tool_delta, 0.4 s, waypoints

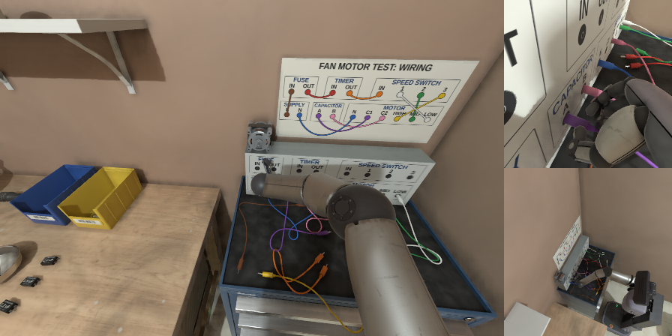R 132 514 517, 2 77 64, 99 8 -12, 9, tips 14 24 91, 14 55 91, 6 36 61, -8 33 56. Base. Head 6 38. Camera 1530, 0 61 79, 100 0 0

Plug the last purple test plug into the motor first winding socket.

R475505453475498522499t500500500i500500500m500500500r500500500 B500500500 E500500
